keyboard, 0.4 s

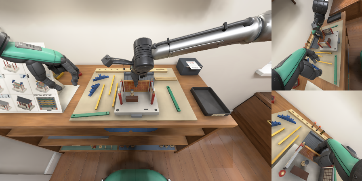R 1 301 330, -1 100 1, -2 -1 100, 1, tips 15 39 124, 23 55 125, 6 55 125, -10 43 56, -22 42 51. L -230 203 220, 0 100 1, -76 1 -65, 30, tips 15 -25 125, 24 -69 126, 6 -69 125, -10 -40 66, -21 -39 60. Base. Head 0 33. Camera 391, 0 73 68, 100 0 0

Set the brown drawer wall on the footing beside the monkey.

R> f4 x1
